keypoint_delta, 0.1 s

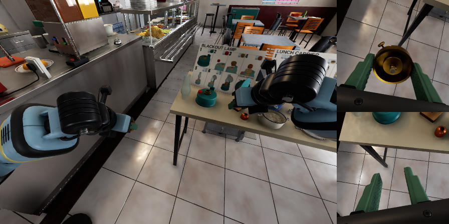R 247 293 341, 0 82 58, 100 -1 1, 37. L -154 352 302, 13 82 55, 97 0 -23, 58. Base. Head 0 43. Camera 1368, 0 69 73, 100 0 0

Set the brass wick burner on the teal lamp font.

R500500500 L500500500491500502510500497 B504499498
